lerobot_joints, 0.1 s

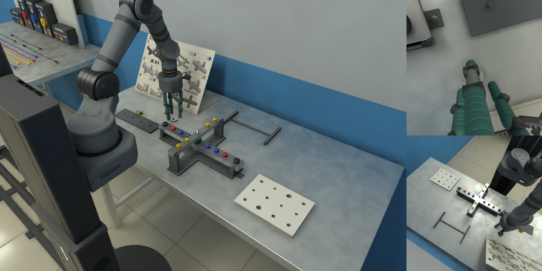R joints -45 42 38 117 -7 28 146, 504 128 35, 0 0 -100, -50 86 0, 45. Torso joints 797. Base. Camera -274 -706 777, 61 51 -61, 64 -77 -1
{"j1.pos": -45.0, "j2.pos": 42.0, "j3.pos": 38.4, "j4.pos": 117.3, "j5.pos": -7.2, "j6.pos": 28.2, "j7.pos": 145.7, "grip.pos": 35, "t1.pos": 797.5, "forward.pos": 0.0, "left.pos": 0.0, "turn_left.pos": 0.0}

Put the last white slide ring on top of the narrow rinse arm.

{"j1.pos": -45.1, "j2.pos": 42.2, "j3.pos": 38.7, "j4.pos": 117.4, "j5.pos": -7.0, "j6.pos": 27.7, "j7.pos": 145.7, "grip.pos": 35, "t1.pos": 797.5, "forward.pos": 0.0, "left.pos": -0.2, "turn_left.pos": 0.0}
